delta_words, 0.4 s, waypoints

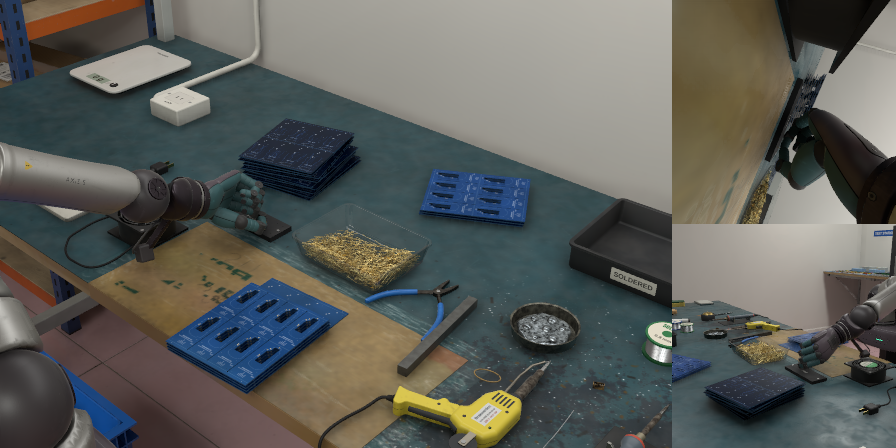R -110 802 1291, 89 46 1, -6 10 99, 0, tips 17 40 107, 19 51 108, 6 43 71, -10 41 63, -21 39 57. Base. Camera 821, 0 53 85, 100 1 0

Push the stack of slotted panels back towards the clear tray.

R right 0 open 5t501493500i499510500m500500502r500500502l500500502 B500500500
